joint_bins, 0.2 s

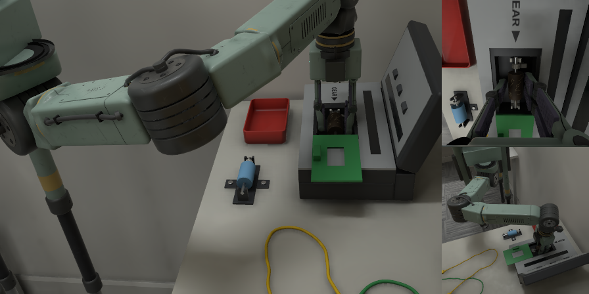R joints 33 105 -84 96 -75 95 -25, 720 150 69, 0 0 -100, 100 0 0, 34. Torso joints 522. Camera 710 -659 544, -21 82 -54, 98 17 -12

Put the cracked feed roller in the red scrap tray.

128 128 128 128 128 128 130 0 128
